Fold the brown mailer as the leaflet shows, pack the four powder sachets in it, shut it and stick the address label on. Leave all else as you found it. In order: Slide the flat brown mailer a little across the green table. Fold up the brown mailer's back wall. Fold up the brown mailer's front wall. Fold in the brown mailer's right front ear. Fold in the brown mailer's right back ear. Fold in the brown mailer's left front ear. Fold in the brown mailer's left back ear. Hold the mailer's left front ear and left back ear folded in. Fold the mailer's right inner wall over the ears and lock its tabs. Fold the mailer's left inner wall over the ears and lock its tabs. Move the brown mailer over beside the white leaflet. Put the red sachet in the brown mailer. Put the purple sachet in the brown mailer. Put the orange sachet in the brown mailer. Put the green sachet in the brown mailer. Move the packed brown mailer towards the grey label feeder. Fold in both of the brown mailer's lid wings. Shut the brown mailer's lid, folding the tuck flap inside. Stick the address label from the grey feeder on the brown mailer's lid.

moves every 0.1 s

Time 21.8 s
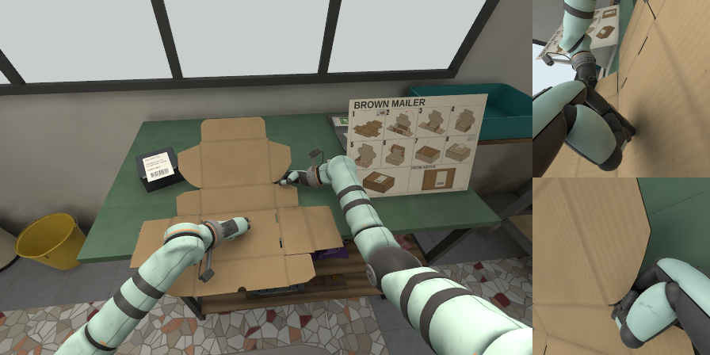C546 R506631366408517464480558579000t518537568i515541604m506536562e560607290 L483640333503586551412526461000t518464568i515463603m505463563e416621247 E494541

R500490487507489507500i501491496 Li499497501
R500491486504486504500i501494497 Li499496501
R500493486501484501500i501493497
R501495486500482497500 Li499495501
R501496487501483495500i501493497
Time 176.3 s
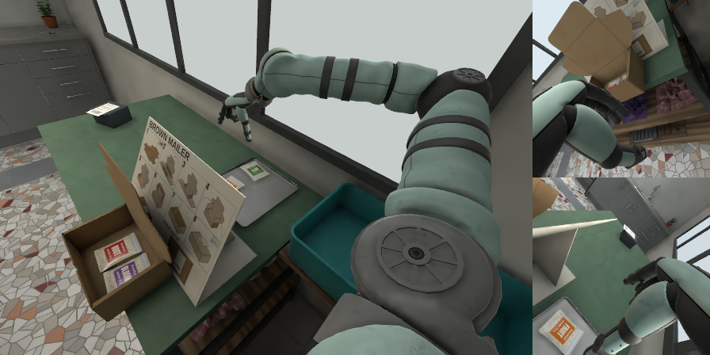C542 R484577381490599507421488560061t512489603i513589604m505536562e574533335 L403602239502600508473509404039t513487604i518435605m503434605e403596151 E455538

R500536525499502497500
R493539518499502498500
R487543512499502498500
R485545510499502497500
R484545510499502497500
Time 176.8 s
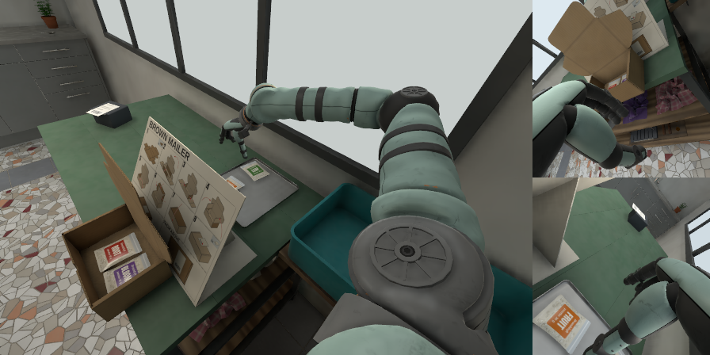C542 R479601391496600503422495563061t512489603i513589604m505536562e564544343 L403602239502600508473509404039t513487604i518435605m503434605e403596151 E455538

R484545510499501498500e471523511
R486541509499501498500
R491525505
hold
hold
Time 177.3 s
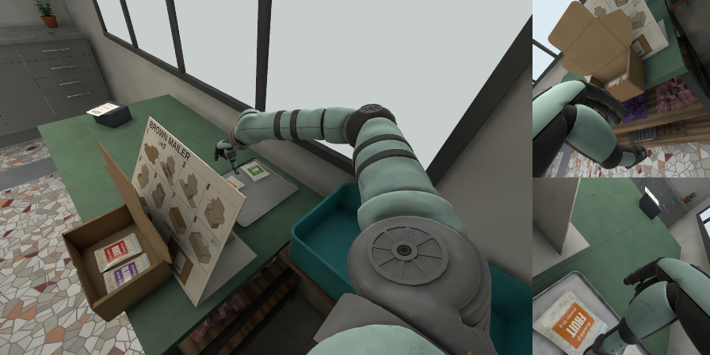C542 R474618395499600500423499564061t512489603i513589604m505536562e554552346 L404603239503600508473509404039t513487604i518435605m503434605e403596151 E455538

hold
hold
hold
hold
R500499499
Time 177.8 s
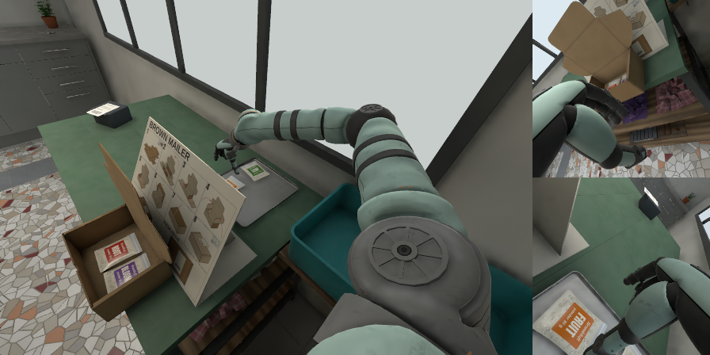C542 R474618395499600501423498564061t512489603i513589604m505536562e554552346 L403603239503600508473509404039t513487604i518435605m503434605e403596151 E455538

hold
hold
R501521499
R501544498
R501548499
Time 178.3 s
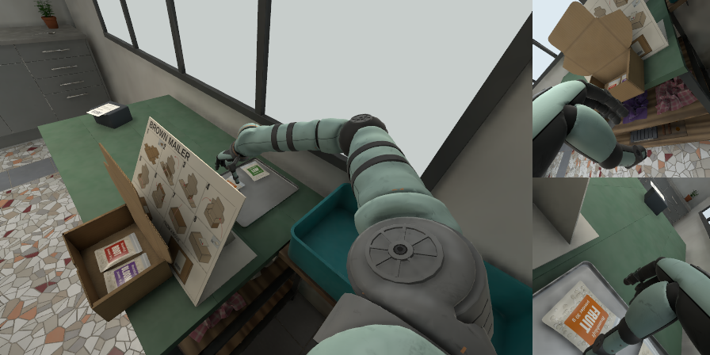C542 R474631395499600501423499564061t512489603i513589604m505536562e552558346 L403603239502600508473509404039t513487604i518435605m503434605e403596151 E455538

R501541499
R501529499
R501517498
R501508498
R500501499
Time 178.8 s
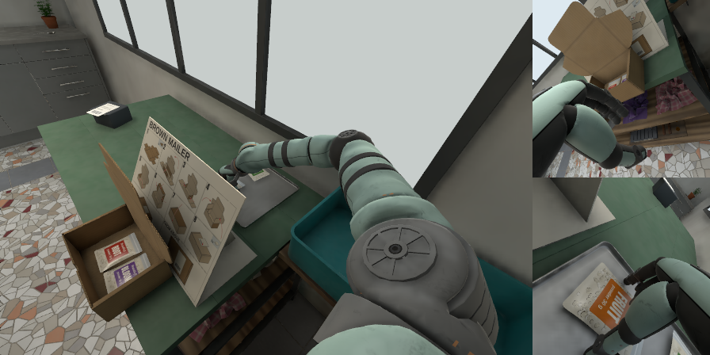C542 R474643395499600501423498564061t512489603i513589604m505536562e549566346 L403603239502600508473509404039t513487604i518435605m503434605e403596151 E455538

hold
hold
Rt501503501i500497501
R501500499t501505501i500495501
hold
R500501500t501507502i500494501
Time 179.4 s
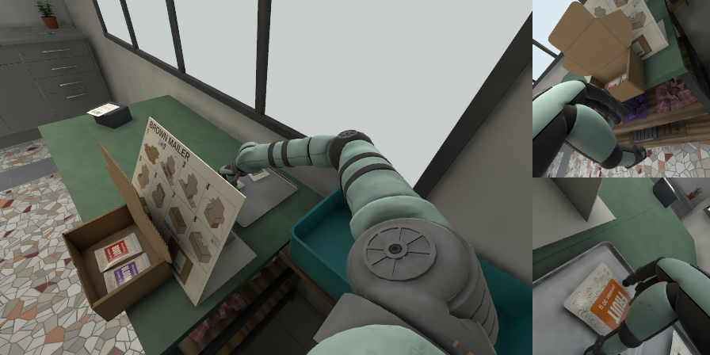C542 R474643395499600501423498564058t512490603i513585605m505536562e549566346 L403603239502600508473509404039t513487604i518435605m503434605e403596151 E455538

R500501500t501510502i500493501
Ri500492501
Rt501509501
R501502500i501494500
Rt501508501i501494500
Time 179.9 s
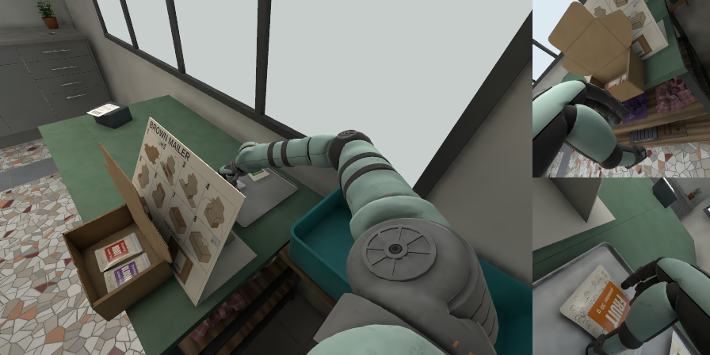C542 R473642395499600501423498564052t512494604i512580605m505536562e548566346 L403603239503600508473509404039t513487604i518435605m503434605e403597152 E455538

Rt500508501i500497501
Rt500507501i500495501
R500502500t501511502i500491501m500500498
Rt501512502i500490501m500500497
R501501500
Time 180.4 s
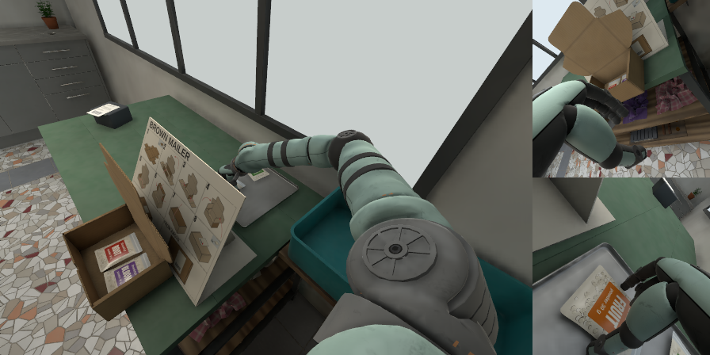C542 R473642395499600501423498564050t512495604i512578605m505537560e548566346 L403603239503600508473509404039t513487604i518435605m503434605e403597152 E455538

Ri501491501m500500497
Rm500500497
R501502500
R501498500m500500497
R501493500
R500486501
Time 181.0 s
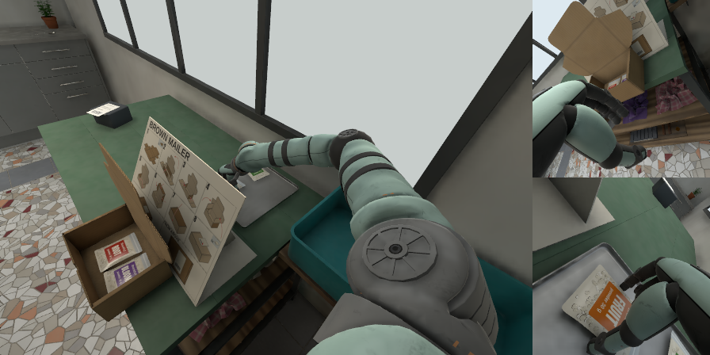C542 R474641395499600501423498564047t513498605i513577606m505537556e549566346 L403603239503600508473509404039t513487604i518435605m503434605e403596151 E455538

R500470499m500500498
R502456498
R506451495
R510451492501499501500i500492500m500501499
R513452490501499502500
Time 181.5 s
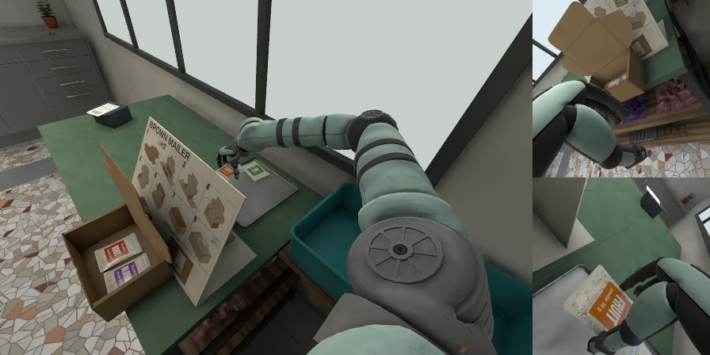C542 R476620394498600503423497563045t513499605i513576606m505537554e557554345 L404603239503600508473509404039t513487604i518435605m503434605e403596151 E455538

R515453489501499503500
R516453488501498503500
R517453488502498502500
R516453488502498502500
R515453487501498502500
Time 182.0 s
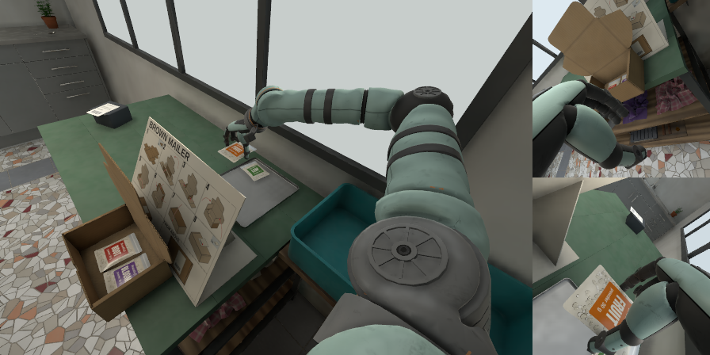C542 R483597389493600506422491561045t513499605i513576605m505538553e571540339 L403603239503600508473509404039t513487604i518435605m503434605e403596151 E455538

R512454485501498502500
R507457481501499503500
R498461473501499503500
R490465467501498502500
R487467464501498502500
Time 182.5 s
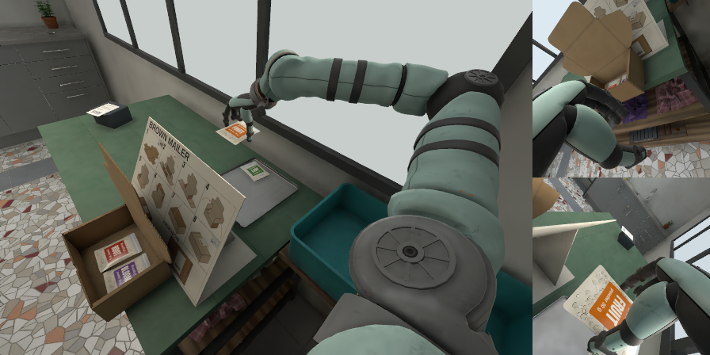C542 R486575378488599509421485559045t513499605i513575605m505538553e578532333 L403603239502600508473509404039t513487604i518435605m503434605e403596151 E455538

R487469466501499502500
R492480479
R498493492
hold
hold
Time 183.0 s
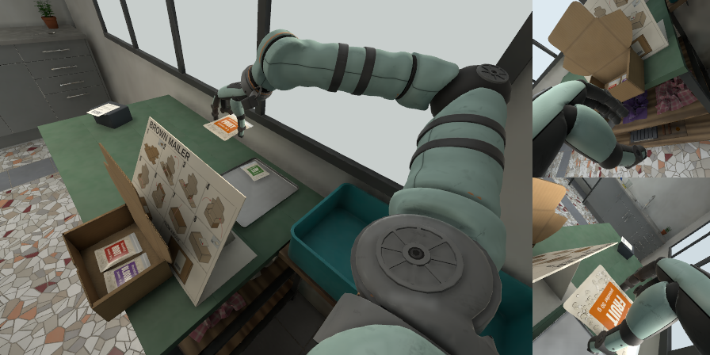C542 R481565367486599510420483558045t513499605i513575605m505538553e578530332 L403603239503600508473509404039t513487604i518435605m503434605e403596151 E455538

hold
R500498499 B499506497
B498516491
B498526485
B497536480
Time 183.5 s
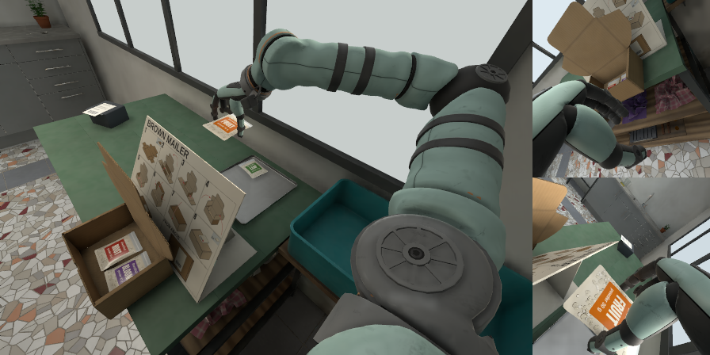C542 R481565366486599510420483558045t513499605i513575605m505538553e576530329 L403602238502600508473508404039t513487604i518435605m503434605e400596148 E455538

B496545475
B495552471
B495558467
B495563465
B495565463
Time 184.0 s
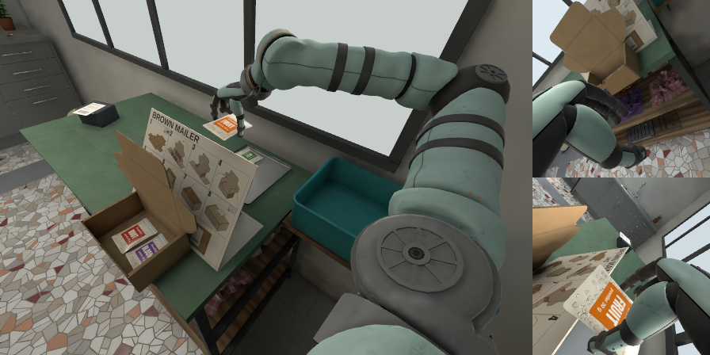C542 R481565367486599510420483558045t513499605i513575605m505538553e577530332 L403602239502600508473509404039t513487604i518435605m503434605e402596151 E455538

B495564463
B496563465
B496560467
Rt499507501m500500499 B495554470
B496546474
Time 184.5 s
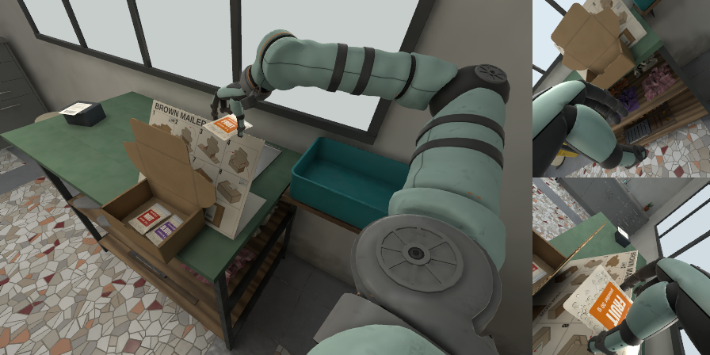C541 R481565367486599510420483558045t513499605i513575605m505538553e579530333 L403603239503600509473509404039t513487604i518435605m503434605e404596152 E455538

B497538478
B497528484
B498518490
hold
hold
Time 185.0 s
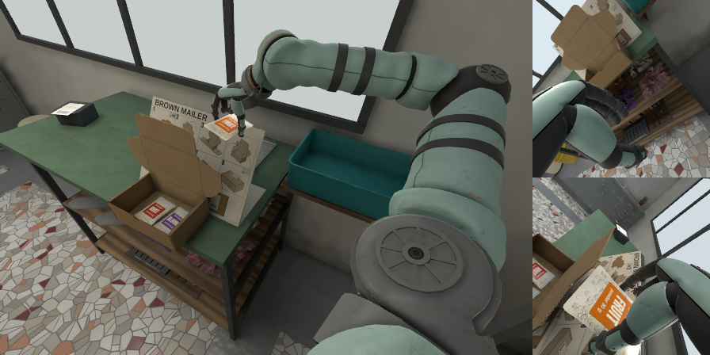C541 R482565368486599510420483558045t512499605i513575605m505538552e579530334 L404603240503600509473509404039t513487604i518435605m503434605e404596153 E455538

hold
hold
hold
hold
hold
